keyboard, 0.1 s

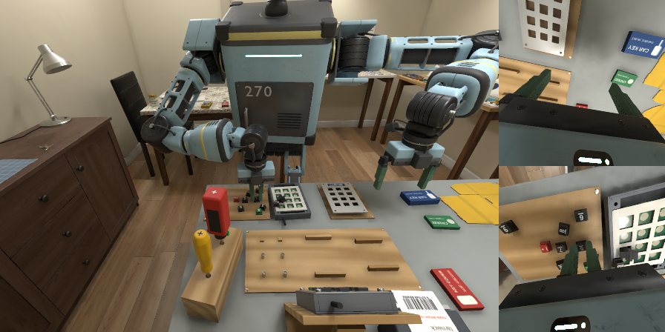R 10 487 581, 1 100 -1, 100 -1 6, 15. L 400 382 495, -1 100 -1, 100 1 0, 110. Base. Camera 510, -1 53 85, 100 3 0

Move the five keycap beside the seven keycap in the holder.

R> f1 x3
